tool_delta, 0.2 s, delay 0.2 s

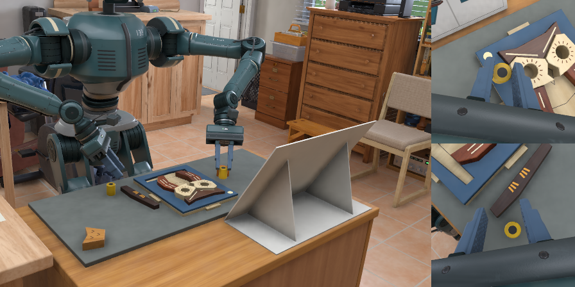R -237 547 1213, 59 80 6, 10 0 -99, 43. L 60 535 1265, 1 75 -66, -100 2 0, 23. Base. Camera 633, 2 35 94, 100 -7 0

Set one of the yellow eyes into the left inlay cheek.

R481501491500499500500 L514550516495500506477 B500500500
